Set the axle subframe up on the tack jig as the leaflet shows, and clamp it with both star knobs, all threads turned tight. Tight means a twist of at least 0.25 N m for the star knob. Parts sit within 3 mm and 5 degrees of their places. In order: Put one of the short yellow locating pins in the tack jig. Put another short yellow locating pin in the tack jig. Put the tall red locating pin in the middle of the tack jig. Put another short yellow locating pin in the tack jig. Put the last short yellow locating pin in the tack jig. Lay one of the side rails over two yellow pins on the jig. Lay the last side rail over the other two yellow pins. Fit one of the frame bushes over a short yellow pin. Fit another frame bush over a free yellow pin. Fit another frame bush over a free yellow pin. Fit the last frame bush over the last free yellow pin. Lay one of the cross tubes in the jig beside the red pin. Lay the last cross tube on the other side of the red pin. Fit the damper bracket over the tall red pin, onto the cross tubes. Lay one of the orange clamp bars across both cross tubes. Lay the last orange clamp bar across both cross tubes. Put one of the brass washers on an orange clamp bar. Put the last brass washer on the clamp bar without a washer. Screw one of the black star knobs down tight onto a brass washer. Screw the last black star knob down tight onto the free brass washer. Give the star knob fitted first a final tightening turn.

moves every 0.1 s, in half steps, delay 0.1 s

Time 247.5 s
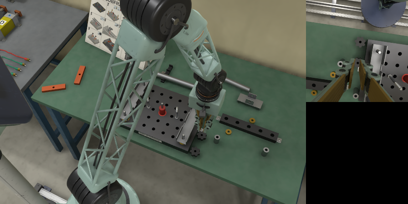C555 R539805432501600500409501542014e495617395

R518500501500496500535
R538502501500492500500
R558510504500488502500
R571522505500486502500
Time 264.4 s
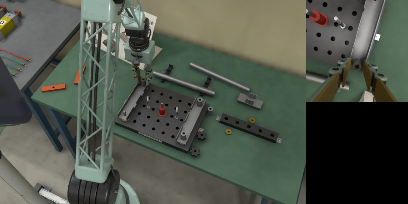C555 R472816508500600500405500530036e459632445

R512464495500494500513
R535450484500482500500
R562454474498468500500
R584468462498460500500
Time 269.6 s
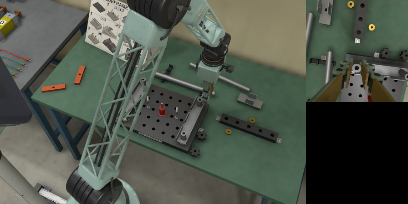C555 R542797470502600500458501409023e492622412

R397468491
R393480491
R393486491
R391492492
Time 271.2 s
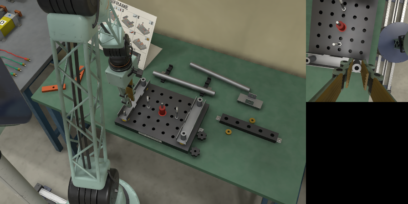C555 R457799463503600500458501409023e448610405

R478544498
R494526498
hold
hold
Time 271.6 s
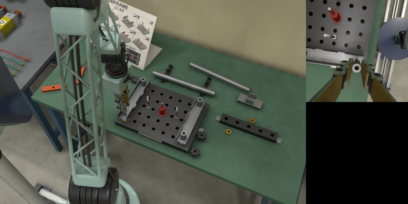C555 R452806462500600499458500409023e446614415

hold
hold
hold
R500504498
R500508498
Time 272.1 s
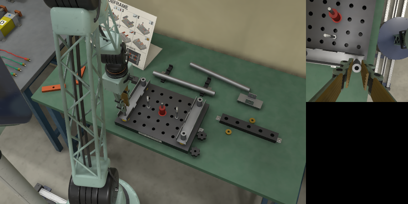C555 R452806462500600500458500409023e447614415

R500510498
R500510498
R500510500
R500512500
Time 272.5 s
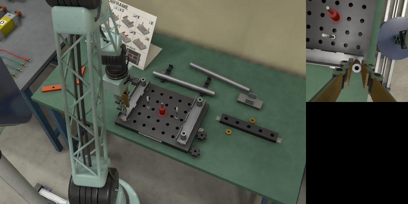C555 R452808462500600500458500409023e447615417

R500516500
R500522500
R500526500
R500526498
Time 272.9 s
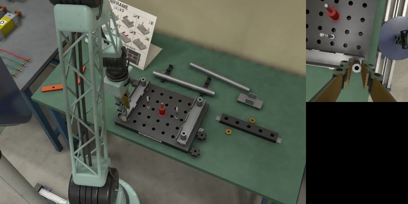C555 R452812462500600500458500409023e447617421

R500518498
R500510498
R500504500
R500504500
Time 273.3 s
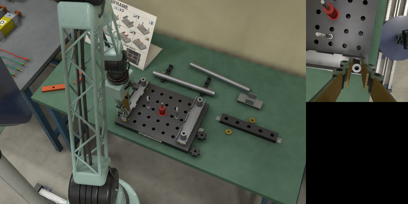C555 R452816462500600500458500409023e448619425

hold
hold
R500504500500500500512
hold
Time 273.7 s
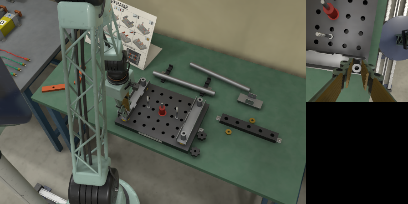C555 R452816462500600500458500409023e448619426

hold
hold
hold
hold
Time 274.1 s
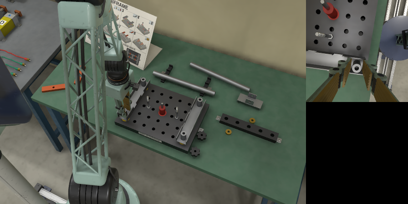C555 R452816462500600500458500409036e448619426

hold
hold
R504482504
R513462509500500500515
R533446520
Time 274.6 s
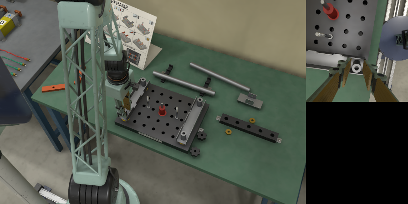C555 R452815462500600500458500409036e448619424

R555444536
R574450549
R582460554
R590474558
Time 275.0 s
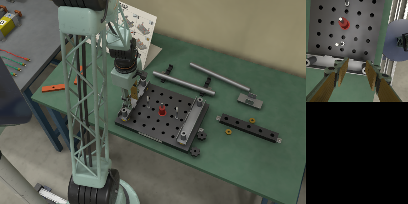C555 R462804468500600500458500409051e453614415

R592480558
R592486560
R592490560
R592494560
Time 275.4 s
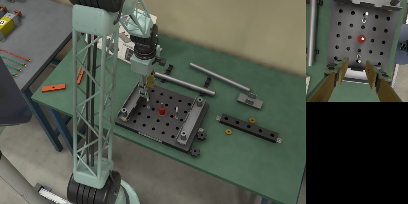C555 R481799481498600499458499409051e462617418

R594496560
R594498560
R595500562
R592500560
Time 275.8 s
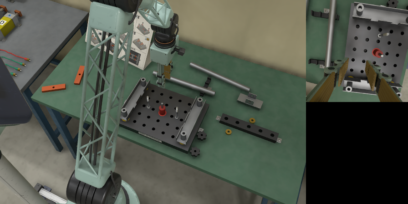C555 R501798493498600499458498409051e472622425

R592500560
R590502558
R582502552
R565502542
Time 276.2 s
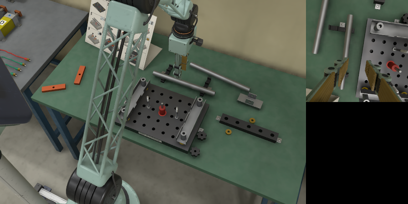C555 R520797506498600499458498409051e483630432

R546500529
R523500514
R508500505
hold
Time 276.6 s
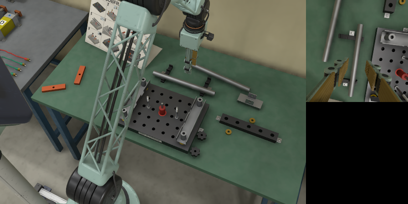C555 R530798512499600499458499409051e488634436

hold
R502516500
R502536498
R502558498
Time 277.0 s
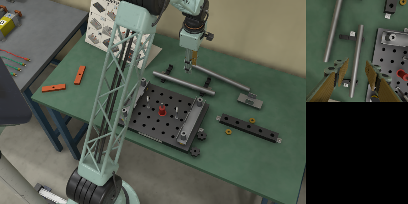C555 R530798512500600500458500409051e488634436

R502568498
R502576500
R502578500
R500574500
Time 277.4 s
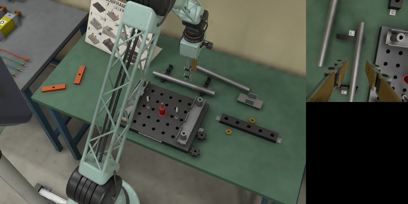C555 R531813512500600499458499409051e492641443

R500570500
R500556500
R500542498
R500530498
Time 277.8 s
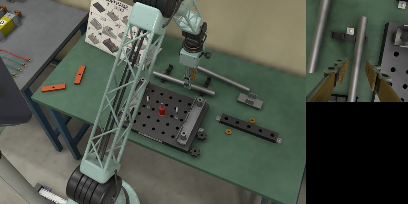C555 R531828512500600499458499409051e497650451

R500524500
R500516500
hold
hold
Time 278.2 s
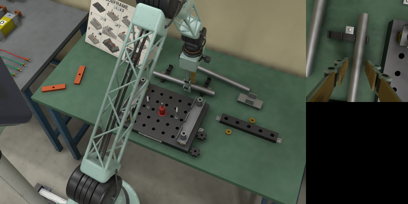C555 R531833512500600500458500409051e498652453

R500498502500500500465
hold
hold
hold
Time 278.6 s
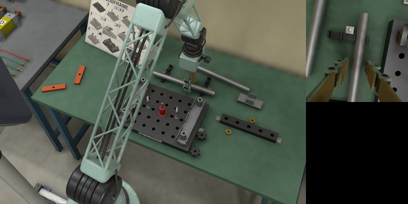C555 R531833512500600500458500409044e497651453

hold
hold
hold
hold
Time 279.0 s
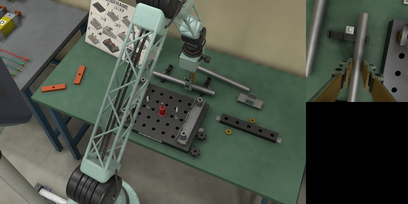C555 R531833512500600500458500409026e497651453

R500480498
R498458496
R491428489
R486412479
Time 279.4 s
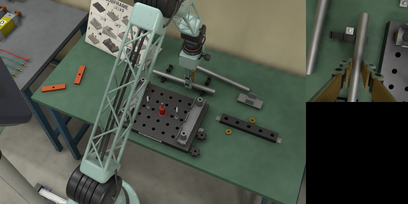C555 R530827511501600500458500409026e496649451

R475408460
R464418442
R455442429
R450460419
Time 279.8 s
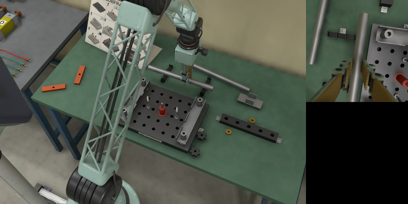C555 R524810502502600501458502409026e488635438

R446480414
R444492412
R448508415
R455522427
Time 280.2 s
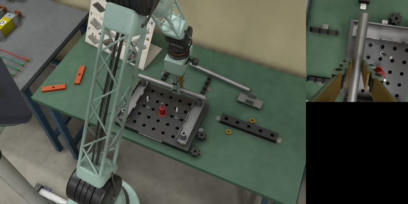C555 R513806483502600501458502409026e481625425

R469532452
R484532475
R495518490
hold
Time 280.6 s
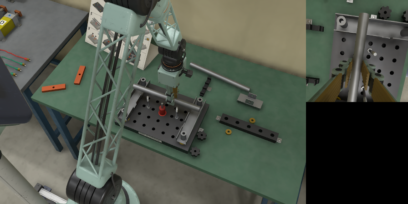C555 R507813474501600500458500409026e480624424

R500496500
hold
R498498500502500502500
R498500502502500504500
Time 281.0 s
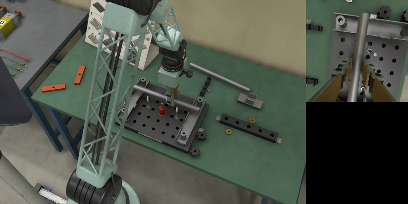C555 R507813474501600499458500409026e481625425

R500504502504500506500
R500510502502500506500
R500510500
R504508498
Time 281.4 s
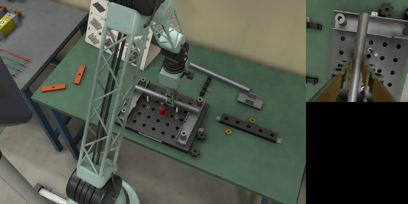C555 R507815475498600501458500409026e482626426

R506504496
R504506498
R502510500500500500500
R500514500500500498500
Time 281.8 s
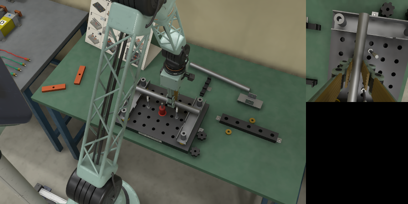C555 R508817474498600501458500409026e484627427

R500514500500500496500
R500510500
R500506500
R500504500
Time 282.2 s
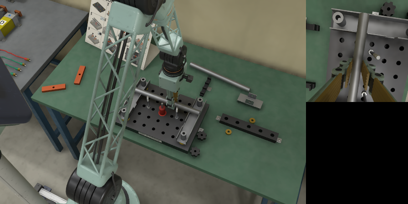C555 R508820474500600500457500409026e484628430

hold
R500502500500500502500
hold
hold
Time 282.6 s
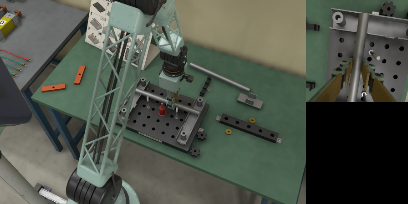C555 R508820474500600500458500409026e484629430

hold
R500506500500500500512
hold
hold
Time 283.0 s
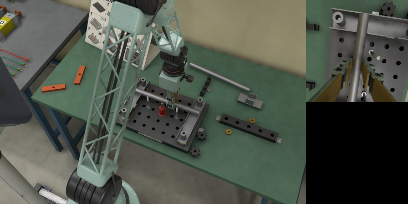C555 R508820474500600500458500409026e484629430

hold
hold
hold
hold
R500478500
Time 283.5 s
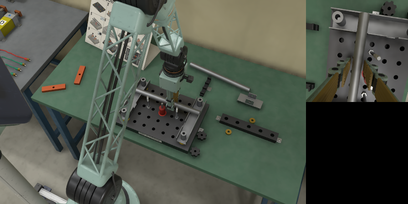C555 R508821474500600500458500409038e484629431

R502456500
R506428504
R517420513500502500513
R542430531
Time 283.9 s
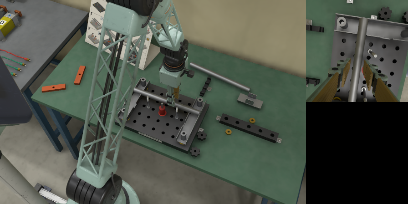C555 R509810475500600501458501409038e481624424

R567454547498504500500
R584480560
R589490562500506500500
R591498562
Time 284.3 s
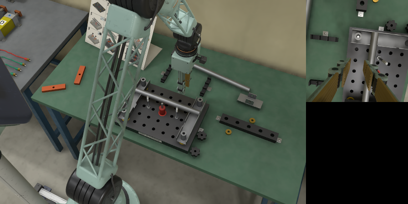C555 R523801485500600500455499410038e484623421

R591500562502504498500
R591500564502506498500
R589500564502506496500
R589502562502504496500
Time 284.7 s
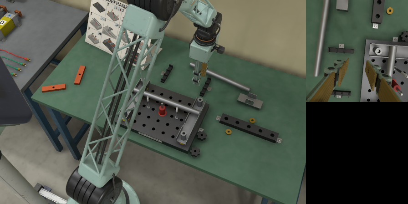C555 R542800498498600499452499412051e494632429

R589504562502504496500
R591504564502506496500
R589502562504506496500
R586502558504504496500
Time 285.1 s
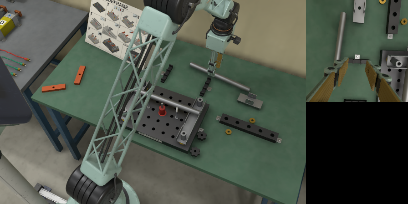C555 R561800511499600498449498414051e505642437

R578502555504504496500
R561504546
R542502529504502498500
R523502514504502498500
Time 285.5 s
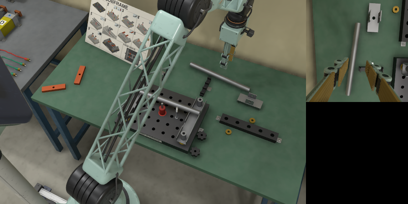C555 R575800522499600499447498415051e514653443

hold
R500500502
hold
R500502500
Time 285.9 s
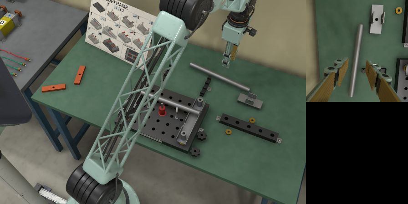C555 R577800523499600500446500416051e515654444

R502518500500500498500
R502536500
R502556500
R502568500
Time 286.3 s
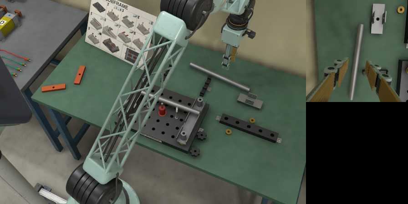C555 R577806523500600500446500416051e516656445

R502576500
R500578500
R500574500
R500570500
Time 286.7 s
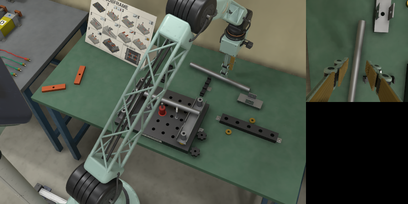C555 R578821523500600499446499416051e520663450

R500558498
R500542500
R500530500
R500524500
